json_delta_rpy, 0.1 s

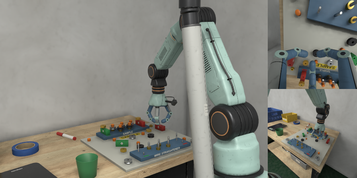R 425 -61 82, -1 0 -100, 30 95 0, 27, tips 0 -22 132, 19 10 132, -18 11 132. Base. Camera -599 803 509, 80 -57 -19, -58 -81 -2

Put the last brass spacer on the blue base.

{"arm": {"position": {"x": 20.8, "y": -10.1, "z": -0.7}, "rotation": {"roll": 0.0, "pitch": 0.0, "yaw": 1.8}}}
